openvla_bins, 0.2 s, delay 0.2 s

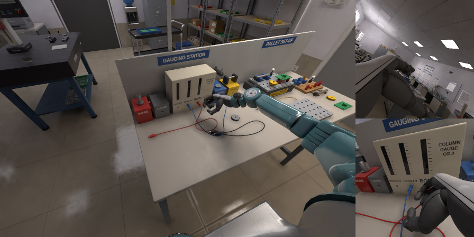R 140 -43 694, -74 62 28, -30 -67 68, 12, tips 18 27 106, 17 66 108, 7 43 75. L -417 50 -178, -49 -59 65, 82 -5 57, 96, tips 15 12 123, 21 -106 124, 4 -106 125. Base. Head -22 45. Camera 543, 0 -71 -71

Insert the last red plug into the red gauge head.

128 128 128 128 127 128 33 128 128 128 128 128 128 128 128 128 128 128 128 128 128 128 255 128 128 128 128 128 128 128 128 128 128 128 128 128 128
